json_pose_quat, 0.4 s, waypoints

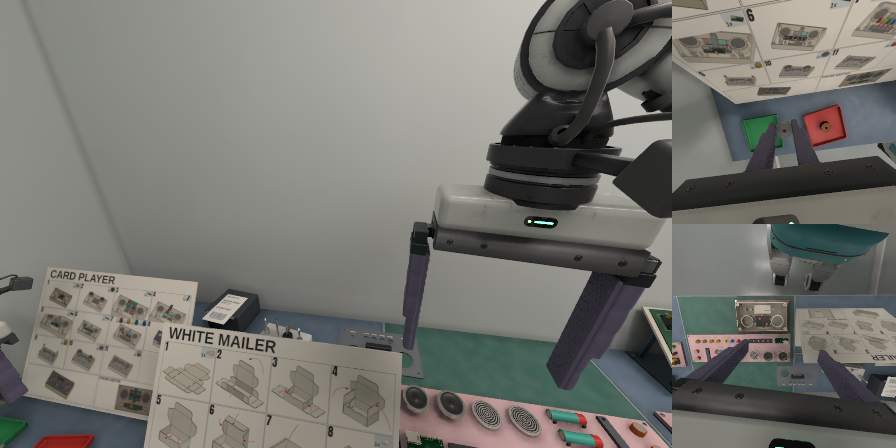R 367 -63 1179, 0 0 -100, 0 100 0, 128. L 250 726 918, 0 1 -100, 15 -99 -1, 28. Base. Camera 159 28 1390, 88 28 -38, 30 -95 0
{"right": {"position": [0.367, -0.063, 1.179], "rotation": [0.000, -0.001, -1.000, -0.001], "gripper": 0.128}, "left": {"position": [0.250, 0.726, 0.918], "rotation": [0.003, -0.997, -0.074, 0.001], "gripper": 0.028}, "base": [0.000, 0.000, 0.000]}

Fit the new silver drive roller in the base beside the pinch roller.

{"left": {"position": [0.339, 0.630, 0.985], "rotation": [-0.001, -0.997, -0.073, 0.001], "gripper": 0.000}}
